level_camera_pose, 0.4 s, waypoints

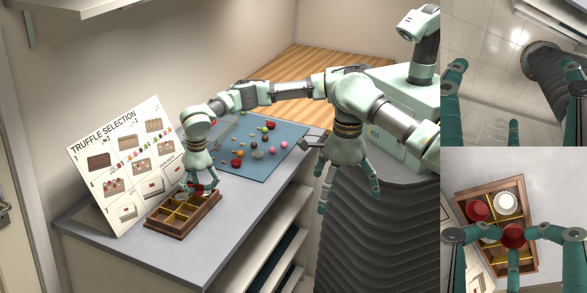R -69 861 1229, 1 100 0, 29 0 -96, 34, tips 0 -26 133, 22 12 132, -21 12 132. L 265 628 889, 0 100 0, -40 0 92, 142, tips 0 82 147, 71 -41 147, -71 -41 147. Base. Camera 1786, 0 50 87, 100 0 0
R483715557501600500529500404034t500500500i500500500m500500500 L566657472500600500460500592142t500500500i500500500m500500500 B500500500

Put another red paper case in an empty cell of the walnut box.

R481725555500600500527500404020t500503499i496498498m505498498
